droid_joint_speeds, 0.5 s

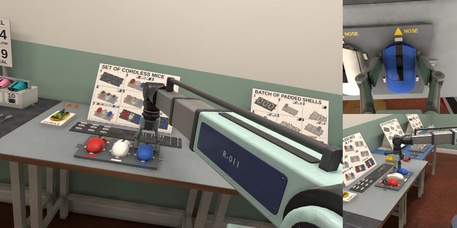R joints 65 86 120 120 0 -87 25, 345 -632 832, 0 1 -100, -100 0 0, 67. Torso joints 613. Camera 290 207 1275, -2 -94 -33, -99 -3 16

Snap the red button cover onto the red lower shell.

[0.09, 0.10, -0.010, -0.010, 0.00, -0.10, -0.06, 0.26, 0.000]
